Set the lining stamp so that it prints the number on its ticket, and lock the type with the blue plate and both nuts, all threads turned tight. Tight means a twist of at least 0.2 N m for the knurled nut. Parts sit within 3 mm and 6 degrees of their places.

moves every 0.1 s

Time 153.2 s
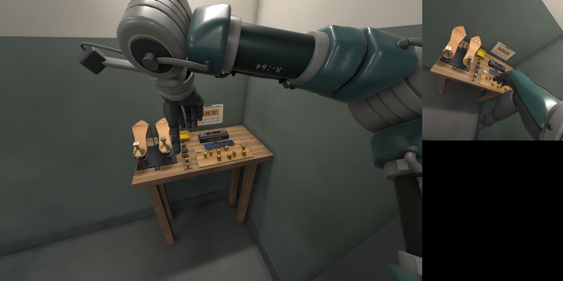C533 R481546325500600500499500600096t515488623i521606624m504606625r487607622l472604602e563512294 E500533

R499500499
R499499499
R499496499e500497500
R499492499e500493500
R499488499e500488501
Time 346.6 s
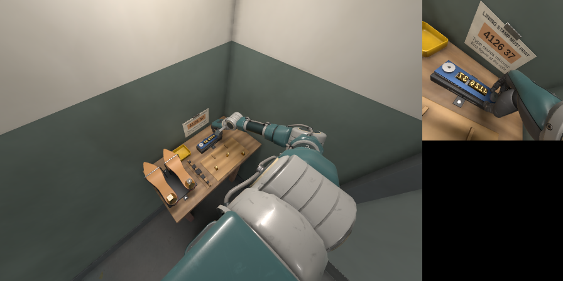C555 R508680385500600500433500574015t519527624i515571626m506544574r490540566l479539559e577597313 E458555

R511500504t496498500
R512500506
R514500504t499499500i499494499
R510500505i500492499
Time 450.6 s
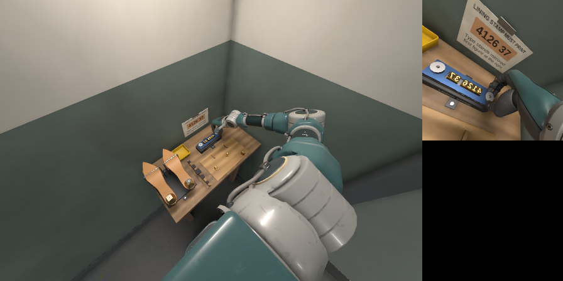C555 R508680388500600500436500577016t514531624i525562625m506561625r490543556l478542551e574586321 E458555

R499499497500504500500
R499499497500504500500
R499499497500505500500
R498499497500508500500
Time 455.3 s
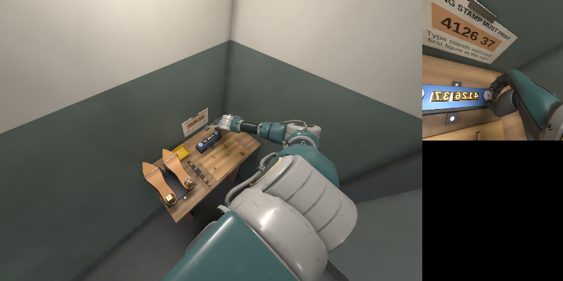C555 R509680389501600501476500597011t515532623i522563625m506554622r490543556l478542551e573596316 E458555

Rt512523491i499482494m500495498
R497499498
Rt510521492i498484494m500497498
Rt504509497i498492497m500501500
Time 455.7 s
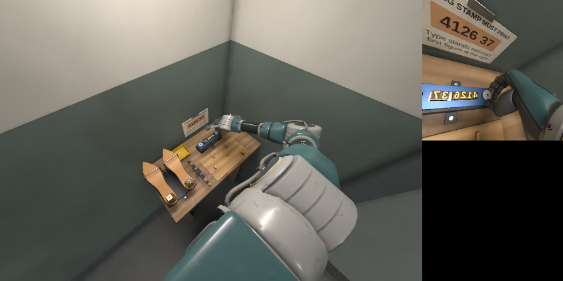C555 R510680389501600501476500597009t517533624i523563625m506550620r490543556l478542551e573596316 E458555

Rt499500500i499500500m500504502
Rt500499500i500501500m500504502
Rt501499500i500502500m500504501
Rt502499500i500502500m500504501
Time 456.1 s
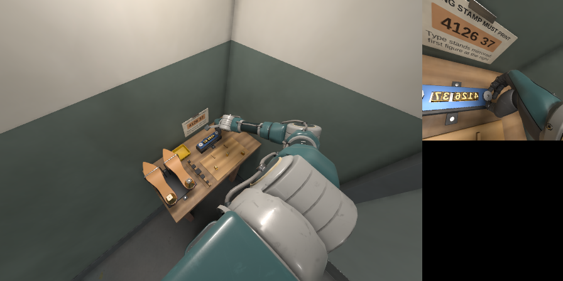C555 R510680389501600501476500597015t514530624i522565625m506554622r490543556l478542551e573596316 E458555

Rt502497500i500504500m500505501
Rt502491500i500510500m500516502r500498504l500498504
Rt501491500i501509500r500499504l500499503
Rt500495500i501504500m501510502r500498507l501498505
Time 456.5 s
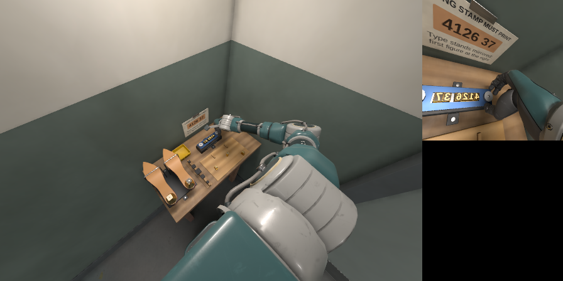C555 R510680389501600500476500597034t516522624i523574625m506568624r490542559l478541553e573596316 E458555

Rt499499500i501499500l500500503
Ri501497500r500500503l500500503
Ri500498500r500500502l500500502
Rr500500502
hold
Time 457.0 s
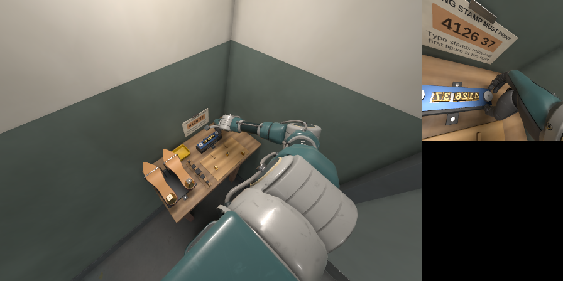C555 R510680389501600500476500597036t515521624i523572625m507572625r490541565l478540558e573596316 E458555

Rr500500501l501500501
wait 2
R497499497499483501500m500501500l500499501
R495498496499467501500
R497496499500466501500
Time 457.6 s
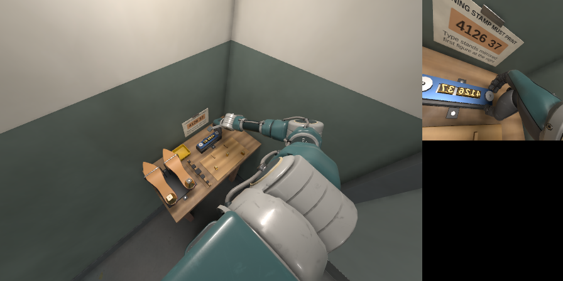C555 R509680388501600499455501589036t515521624i523572625m506572625r490540566l479539559e575591319 E458555

R496497498500473501500
R496498497500477501500
R500498498501479500500
R501499499501479500500
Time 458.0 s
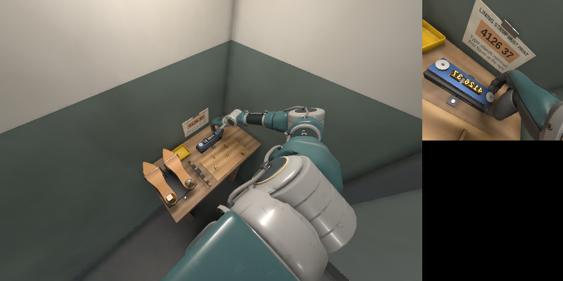C555 R508680388500600499427500569036t515521624i523572625m507572625r490540566l479539560e574585323 E458555

R500499498500478500500
R498498497500476500500e493518495
R498498497500476500500
R499499497500481500500t500502500i500499500m500499500e490520495
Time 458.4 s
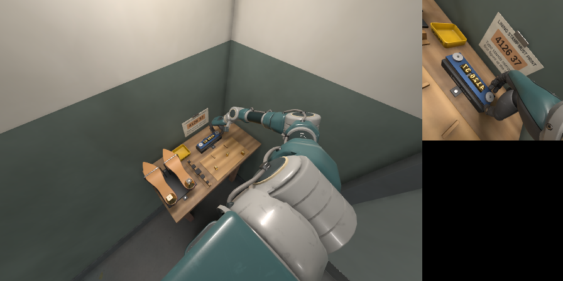C555 R508679388500600500409501542036t515521624i523572625m507572625r490540566l479539560e571590322 E458555

R499500498500490500500t500506499i500497499m500497499r500500499l500500499
Rt500501500i500499500m500499500r500500501l501500500
Ri500501500m500501500r500500501
Rt500497501l500500501
hold
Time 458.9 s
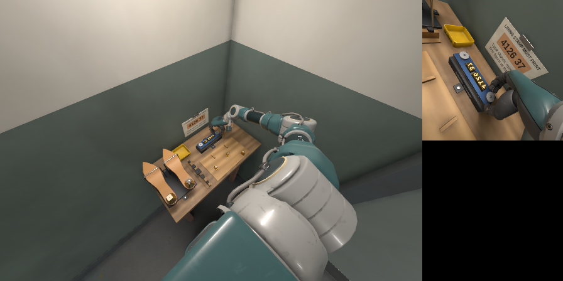C555 R508680388500600499406501534035t515522624i523572625m507572625r490540566l479539560e570593321 E458555

hold
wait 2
R500499498501499501500t500503500i500498500m500498500
Rt500506500i500496500m500495500
hold
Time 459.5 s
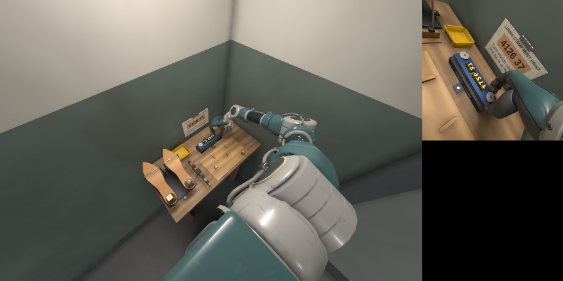C555 R508680388499600500406499533028t515526624i523569625m507569625r490540566l478539560e570593321 E458555

Rt500505500i500496500m500495500
Rt500504500i500496500m500495500
Rt500504500i500496500m500495500
Rt500499500i500496500m500495500
Rt500499500i500496500m500501500
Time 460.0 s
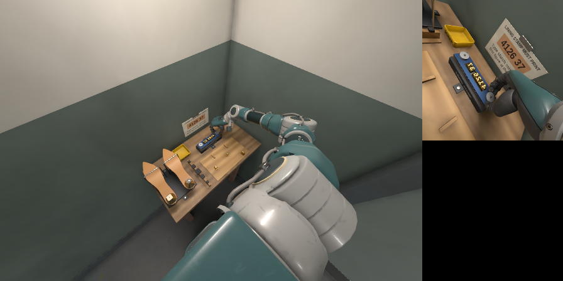C555 R508680388499600500406499533021t515528625i524564625m507564626r490540566l478539560e570593321 E458555

Rt500506499i500499500m500497499
R500499498t501517495i499496498m499493497r500500497l500501498
Rt502522493i499493497m499490496l501500497
Rt502519494r500500497l501501497
Ri499492498m500490496r500500497l501501497
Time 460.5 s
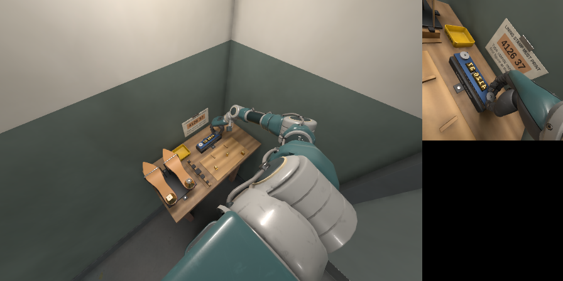C555 R508680388500600500406500533017t515531624i524563625m506564625r490540563l479539557e570593321 E458555

Rr500500497
Rr500500497l500500498
hold
Rr500500497l500500498
R500499499500501500500
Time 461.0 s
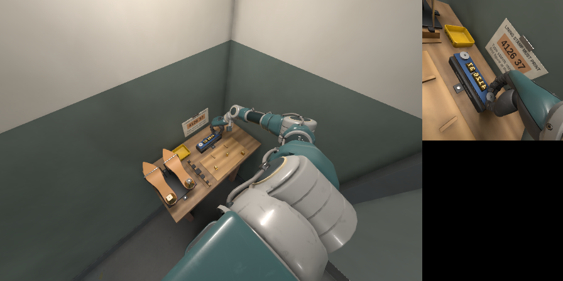C555 R508680388499600500406499533017t515531624i524563625m507563625r490540559l479540554e570593321 E458555

R500499499500506500500t501519494r500501498l500501498
R500498499500511500500
R500498499500514500500
R500499499500515500500r499501499l500501499
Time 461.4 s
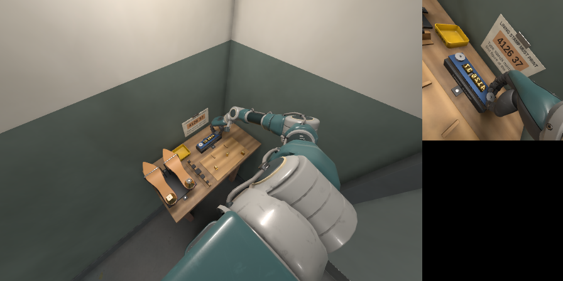C555 R508680388500600500411500545017t514531624i524562625m507564625r490541557l478541552e572591321 E458555

R500499499501513500500t504520494m499489496
R500499499501510500500t505523492i498492497m499487495
R500499500500509500500t506525491i498490497m499486494r500501499
R500499500500509500500t507526490i498489496m499486494
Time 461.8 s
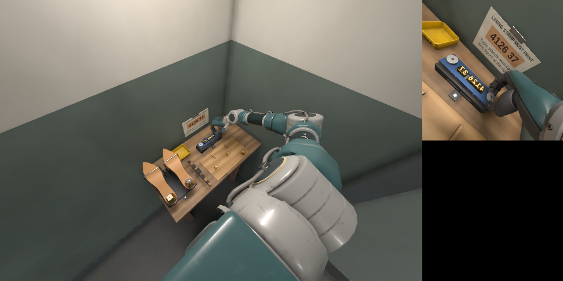C555 R508680388500600500419500558016t512531624i524562625m506563625r490542556l478542551e573589321 E458555

R500499500500509499500r500501499
R500498500500509500500t508526490
R500498500500509500500
R501498500501509500500
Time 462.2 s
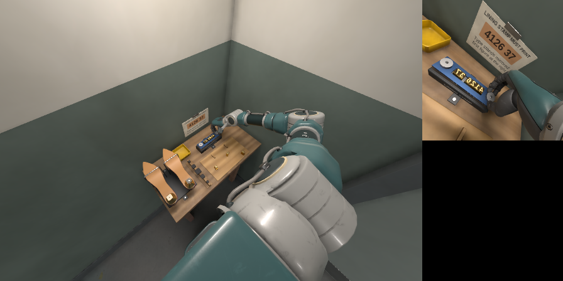C555 R508680388500600500426500568015t511532624i525561625m506563625r490543556l478542551e574587322 E458555

R501498500501507500500t511526490
R501498500500505500500
hold
R500499500500503499500
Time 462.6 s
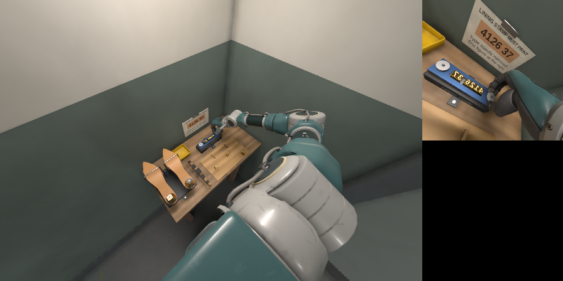C555 R508680388499600500431500572015t511532624i525561624m506563625r490543556l478542551e574587321 E458555

R500498500501504500500t513526490i496489496
R501498500501504500500e499499501
R501498500500504500500
R501499500500504499500
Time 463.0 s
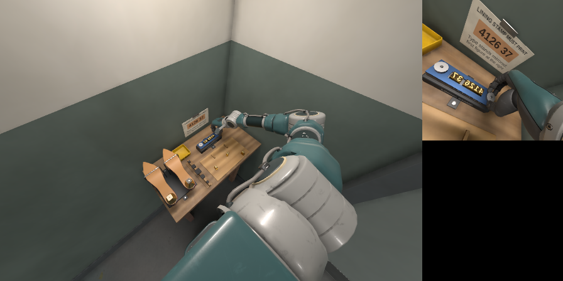C555 R508680388500600500434500575016t512532624i524561625m506563625r490543556l478542551e574587321 E458555

R501499500500504500500
R501499500500504500500
R501499500500504500500t513526490
R501499500500504499500
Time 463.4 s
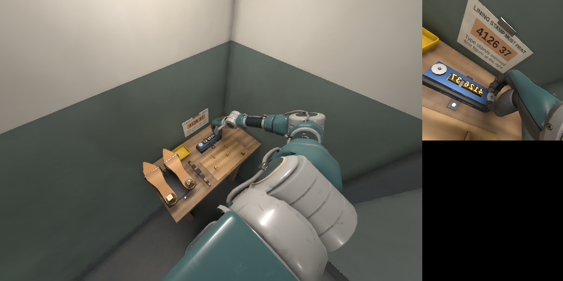C555 R508680388499600500437500578016t512531624i524562625m506563625r490543556l478542551e574588321 E458555

hold
R501499500500503500500
R501499500501504500500t513527489
R501499500501504500500
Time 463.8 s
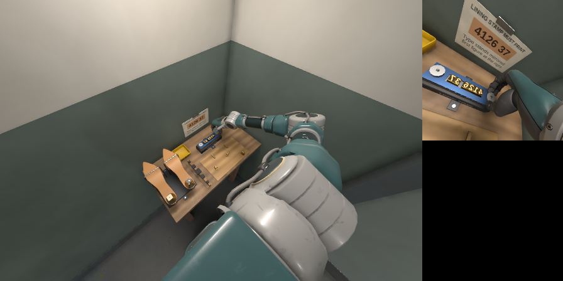C555 R508680388499600500440500580016t513531624i524562625m506563625r490543556l478542551e575589320 E458555

R500499498500499500500
hold
hold
R498499497500501500500
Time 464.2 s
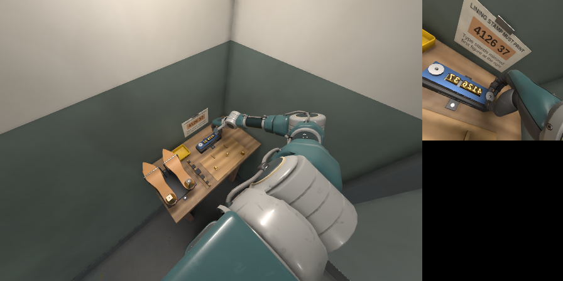C555 R508680388499600500439500579016t516531624i523564625m506561625r490543556l478542551e574588320 E458555

hold
hold
hold
hold
Rt509526489i498485495m500490495
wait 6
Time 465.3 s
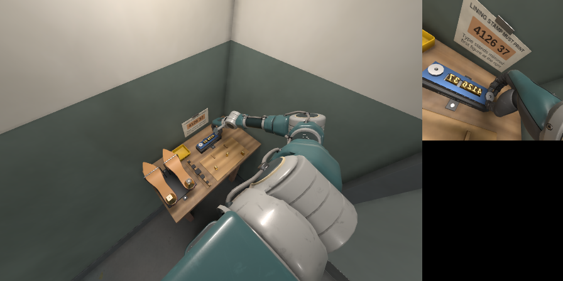C555 R508680388500600500439500579016t515531624i523563625m506561625r490543556l478542551e574589320 E458555

R497499497500504500500
R498499497500508500500
R498499497500510500500
R498499497500510500500
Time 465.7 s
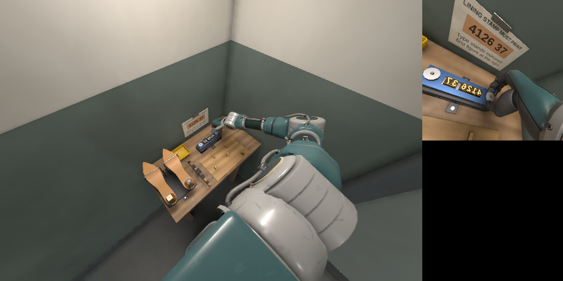C555 R508680388500600500447500585016t514531624i523563625m506562625r490543556l478542551e575590319 E458555

R498499497499510500500
R498499497500510500500
R498499498500507500500
hold
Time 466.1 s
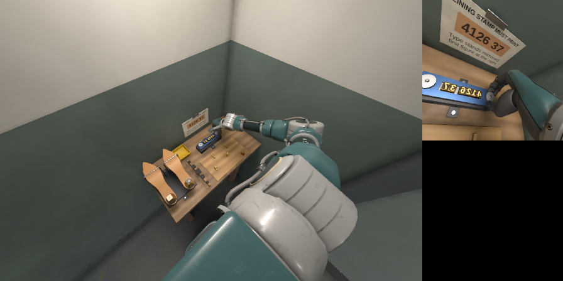C555 R508680388500600500456500590016t512531624i523562625m506562625r490543556l478542551e574593317 E458555

hold
hold
Rt514527490
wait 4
Rt508514496i499493498m500494498
Rt500500499i500499500m500499500
Rt500499500i500501500m500501500
Rt501499500i500502500m500502500
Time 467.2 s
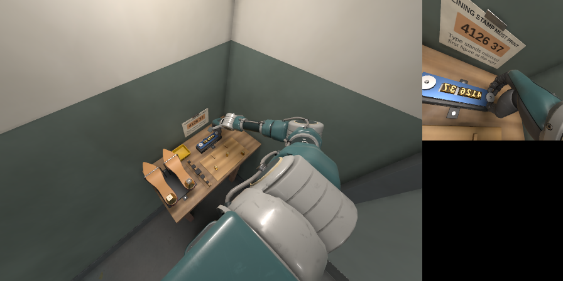C555 R508680388500600500457500590020t510528624i524563625m506564625r490543556l478542551e574593317 E458555

Rt502499500i500503500m500502500
Rt502498500i500503500m500503500
Rt503492500i500508500m500507500r500499504l501498502
Rt503493500i500506500l500499503
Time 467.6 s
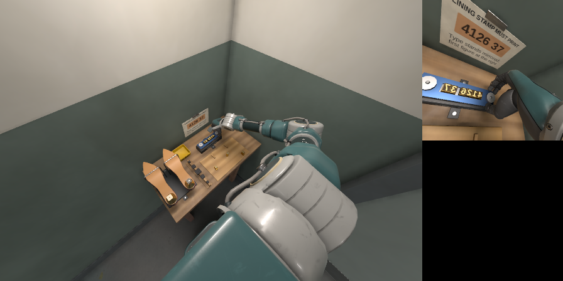C555 R508680388500600500457500590031t513523624i524570625m506569625r490542558l478541552e574593317 E458555

Rt502496500r500497504l500498505
Rt501500500r500499505
Rr500499505
Rr500500504l501500502
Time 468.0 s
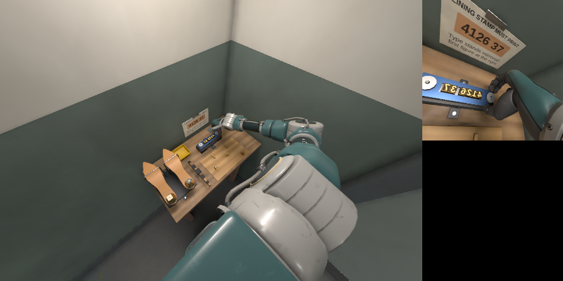C555 R508680388500600500457500590035t515521624i524571625m506572625r490540564l478539557e574593317 E458555

hold
Rl500500502
Rr500500501l500500502
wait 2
R500496498
R500492498i500501500m500501500
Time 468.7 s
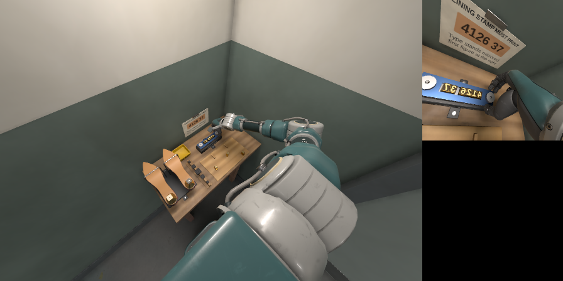C555 R508680388500600500457500590035t515522624i524571625m506572625r490540566l478539560e575593317 E458555

R503484497
R507477495500499500500t500497500i500503500m500503500
R517473491500497500500i500503500m500503500
R526473487500495500500t500497500
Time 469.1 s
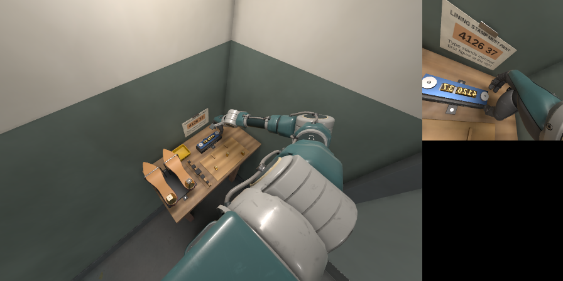C555 R511672387500600500455500590040t515520624i524574625m506574625r490540566l478539560e580585318 E458555

R532477485500493500500t500496500i500504500m500504500
R532482485500493500500i500503500m500502500
R524490488500495500500t500496500i500503500m500503500
R514496491499497500500i500502500
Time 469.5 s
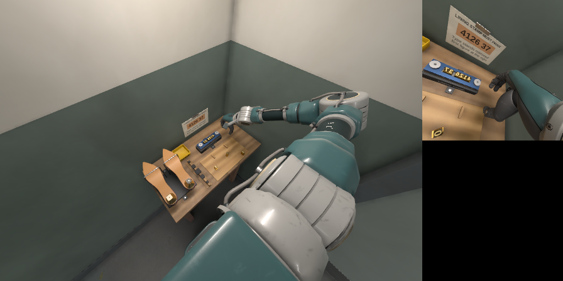C555 R523664382500600500448500585047t514516624i524578625m507578625r490540566l478539560e587567318 E458555

R506499494
hold
hold
hold
